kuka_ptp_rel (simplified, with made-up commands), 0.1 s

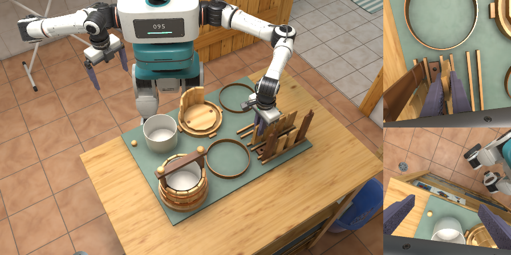R joints 115 49 -81 118 -61 106 31, 340 -190 279, 0 0 -100, -69 73 0, 128. L joints 92 57 -86 81 -90 96 -36, 515 386 129, 0 0 -100, -87 -49 0, 14. Torso joints 384. Base. Camera 1320 127 1282, -58 -1 -81, 2 100 -2

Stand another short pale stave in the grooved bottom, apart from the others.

R: PTP_REL {A1 -0.01, A2 -0.03, A3 -0.01, A4 -0.05, A5 -0.02, A6 0.00, A7 -0.02}
L: PTP_REL {A1 0.34, A2 -0.24, A3 0.21, A4 0.32, A5 0.18, A6 0.52, A7 2.28}
L: GRIP(0.0)
